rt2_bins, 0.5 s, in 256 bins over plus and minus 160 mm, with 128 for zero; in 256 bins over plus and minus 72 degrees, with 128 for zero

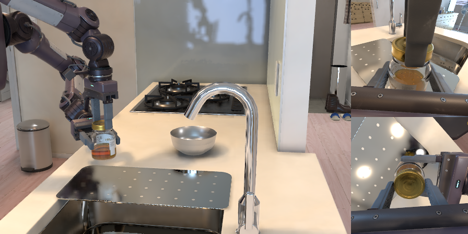R 501 72 151, 0 0 -100, -87 49 0, 58. L 505 68 94, 80 -56 -21, -57 -82 0, 68. Camera 1168 -953 495, -38 88 -26, 92 40 -1

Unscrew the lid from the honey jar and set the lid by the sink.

0 128 128 130 128 128 228 174 128 128 128 128 128 128 150
